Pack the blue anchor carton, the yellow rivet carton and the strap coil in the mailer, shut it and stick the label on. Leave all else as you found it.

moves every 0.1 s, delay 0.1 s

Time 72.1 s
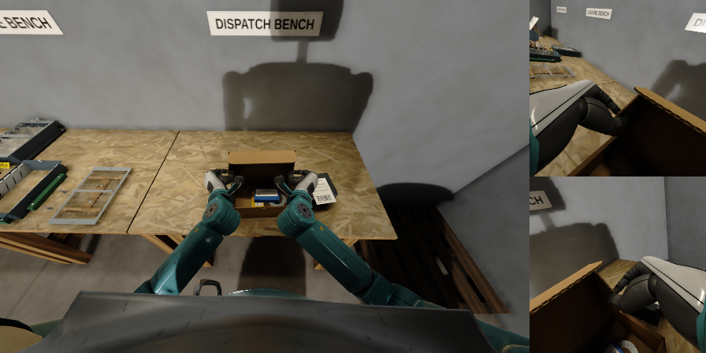C551 R522615341466549581591495541000t518540623i517553623m506545563e568607246 L467615343536548580590505457000t517458623i517445624m506455562e427609240 E502551

R499519490503499500500 L503516490503502500500
R499519492503499500500 L503517491503502500500
R500519493503499500500t498521491i503484493 L502518492503502500500t501480490e498501485
R501519493504499500500 L501519493502502499500e499500485
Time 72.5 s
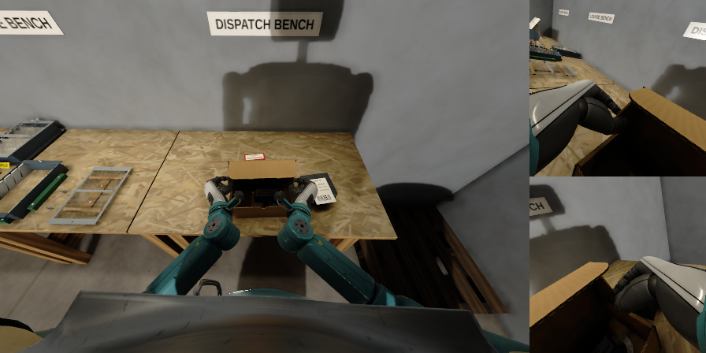C551 R522620337466543584591492541000t518540623i517553623m506545563e570608241 L467620339536542583590509456000t517459623i517446624m506455562e426609234 E502551

R503519494504499500500e502501487 L499519493502502500500e497499488
R503518495503498500500 L497519494502502500500
R501514497 L496515496501502500500
R500508500500499500500
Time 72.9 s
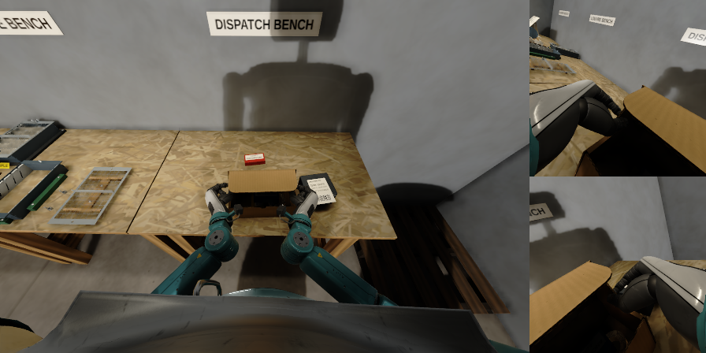C551 R523625335465539585590490542000t517540623i517552623m506545563e571608237 L466624337537538585589511456000t517461623i517447623m506455562e425609230 E502551

R499505501 L497507500i503518491
hold
hold
R499502501t498515494i502489496
R498501501t499504499i500497499
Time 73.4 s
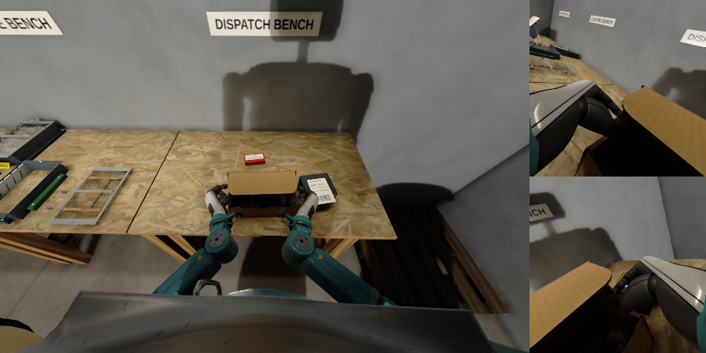C551 R524625335465539585590490542000t517540623i517553623m506545563e571608236 L466625337537537585589511456000t517461623i517447623m506455562e425609230 E502551

R498501501t500499500i500501500
Rt500499500
R499501501t500499500i500502500
R499500499t500498500i500502500
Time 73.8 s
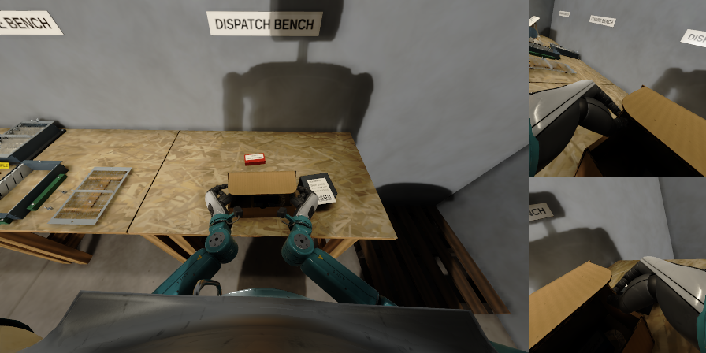C551 R523625335464539585590490542000t517537624i517555623m507545563e571608236 L466625336537537585589511456000t517461623i517447623m506455562e424609230 E502551

R500499488500497500500t500496500i500504500
R501499477500494500500 Lt499478490i503517492
R502499473500493500500t500498500i500502500
R504499477500493500500t499497500m500500502
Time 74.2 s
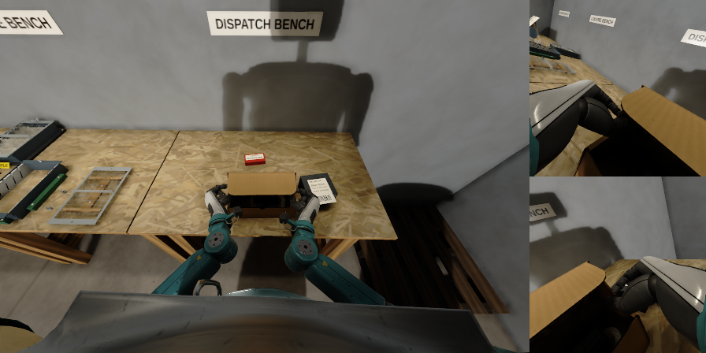C551 R524625327459540582587490548003t517534624i517558623m506545563e577607230 L466625336537538585589511456000t518460623i519447623m506455562e424609230 E502551

R509499485500491500500t499497500i499503501m500501504e530491491
R514498492500488500500t499496501i499504502m500500505e538487497
R519498498500486499500t499497501i499504502m500498508e543482502
R521497504500485499500i499503501m500498506
